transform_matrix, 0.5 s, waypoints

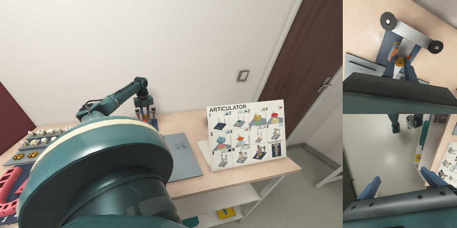R 389 -149 372, 0 0 -100, 0 100 0, 110. L 244 706 112, 0 0 -100, 99 -12 0, 24. Base. Head 60 32. Camera 74 76 513, 43 73 -53, 86 -50 0
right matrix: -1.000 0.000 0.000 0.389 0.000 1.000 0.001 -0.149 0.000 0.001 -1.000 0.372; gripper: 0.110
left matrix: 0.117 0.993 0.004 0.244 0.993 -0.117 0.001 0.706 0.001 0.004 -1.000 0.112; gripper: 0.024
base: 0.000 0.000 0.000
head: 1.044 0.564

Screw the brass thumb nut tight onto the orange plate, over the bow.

right matrix: -1.000 0.000 0.000 0.389 0.000 1.000 0.000 -0.148 0.000 0.000 -1.000 0.372
left matrix: 0.550 0.835 0.004 0.243 0.835 -0.550 -0.001 0.706 0.002 0.004 -1.000 0.108; gripper: 0.016
head: 1.042 0.564
